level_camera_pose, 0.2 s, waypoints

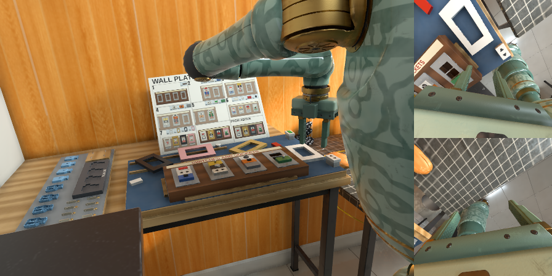R 693 294 825, 0 100 0, 99 0 -12, 110. L 268 306 742, 0 100 -1, 79 0 -62, 48. Base. Camera 408, -3 34 94, 100 8 0
R673574456500600500599500488110 L567576436500600499579500438048 B500500500

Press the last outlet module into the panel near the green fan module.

R674574456 L579580437500600500539500408048
